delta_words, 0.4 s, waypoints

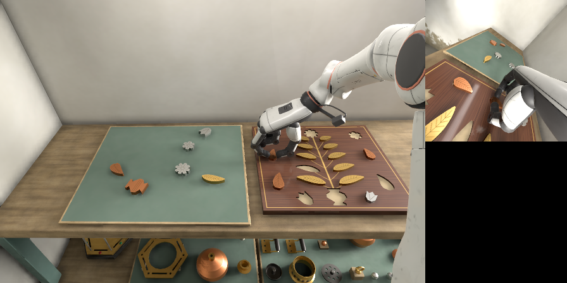R 165 582 608, -5 100 -4, -99 -5 9, 7, tips 25 46 155, 26 84 158, 9 65 89, -15 61 80, -31 59 72. Base. Camera 605, -2 65 76, 100 4 0

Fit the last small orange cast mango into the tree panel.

R down 1 open 1t500499500i500501500m500499501r500500500l501500500 B500500500
